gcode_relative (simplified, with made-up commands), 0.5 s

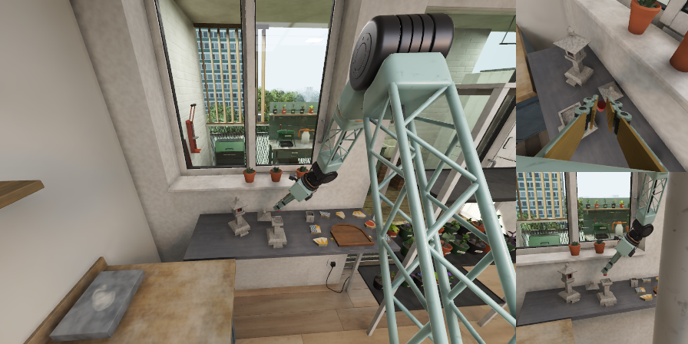R 858 56 169, 36 49 -79, 81 -59 0, 21. Camera 72 206 751, 90 -4 -43, -4 -100 0

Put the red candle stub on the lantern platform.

G91 G1 X-58.0 Y10.1 Z15.9 A0.0 B0.3 C-19.7 S13.0
